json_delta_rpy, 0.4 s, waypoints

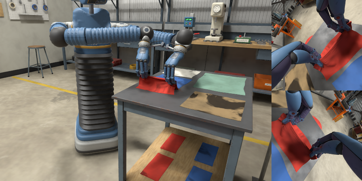R 781 235 863, -8 4 -100, 87 -48 -8, 0, tips 15 32 144, 25 43 143, 9 45 143, -10 42 138. L 881 347 853, -5 7 -100, -58 81 9, 0, tips 12 -33 144, 23 -43 143, 4 -46 144, -10 -42 137. Camera 1753 -79 1141, -91 25 -34, 26 97 2

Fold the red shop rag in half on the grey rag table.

{"right": {"position": {"x": -4.2, "y": -1.7, "z": 34.5}, "rotation": {"roll": 0.7, "pitch": 0.7, "yaw": 6.5}, "thumb": {"thumb_x": 3.3, "thumb_y": 41.3, "thumb_z": -9.2}, "index": {"index_x": -8.5, "index_y": -19.2, "index_z": -10.9}, "middle": {"middle_x": -3.7, "middle_y": -14.9, "middle_z": -8.0}, "ring": {"ring_x": 0.0, "ring_y": -0.1, "ring_z": 0.0}}, "left": {"position": {"x": -16.9, "y": 7.2, "z": 33.8}, "rotation": {"roll": 0.7, "pitch": 0.7, "yaw": 5.9}, "thumb": {"thumb_x": 5.9, "thumb_y": -38.4, "thumb_z": -7.7}, "index": {"index_x": -5.6, "index_y": 19.7, "index_z": -11.8}, "middle": {"middle_x": 1.2, "middle_y": 14.2, "middle_z": -7.5}, "ring": {"ring_x": 0.0, "ring_y": -0.7, "ring_z": 0.0}}}
